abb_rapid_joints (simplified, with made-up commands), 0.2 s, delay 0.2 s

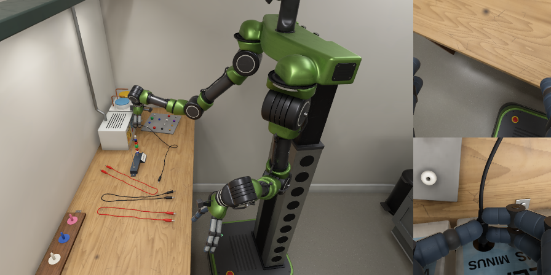R joints 25 35 65 -26 -84 -111, 630 -503 49, 9 17 -98, 5 98 18, 1, tips 0 -8 125, 12 9 128, -12 10 130. L joints 44 -17 144 45 -113 70, 361 360 153, 47 25 -85, 22 -96 -16, 126, tips 0 75 145, 12 -74 147, -12 -74 147. Torso joints 666. Base. Camera 452 929 961, -14 -80 -58, -99 15 3
T_ROB_R: MoveAbsJ [25.2,34.6,65.2,-26.0,-84.3,-111.1], v10, fine, tool0;
T_ROB_R: g_MoveTo 0.5;
T_ROB_R: Set_thumb [0.0,-8.4,125.0];
T_ROB_R: Set_index [11.5,8.5,128.4];
T_ROB_R: Set_middle [-11.5,9.8,130.4];
T_ROB_L: MoveAbsJ [43.6,-17.5,144.3,45.4,-113.3,69.6], v10, fine, tool0;
T_ROB_L: g_MoveTo 126.1;
T_ROB_L: Set_thumb [0.0,75.2,145.4];
T_ROB_L: Set_index [11.5,-74.1,146.5];
T_ROB_L: Set_middle [-11.5,-74.1,146.5];
Set_torso [665.5];
Set_base [0.0,0.0,0.0];

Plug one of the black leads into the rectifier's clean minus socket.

T_ROB_R: MoveAbsJ [24.7,37.1,60.9,-26.3,-82.6,-109.7], v100, fine, tool0;
T_ROB_R: g_MoveTo 0.0;
T_ROB_R: Set_thumb [0.0,10.4,110.0];
T_ROB_R: Set_index [11.5,-7.5,118.1];
T_ROB_R: Set_middle [-11.5,-10.5,116.9];
T_ROB_L: MoveAbsJ [43.1,-17.2,144.0,45.2,-113.1,69.9], v10, fine, tool0;
Set_base [-0.1,0.0,0.0];
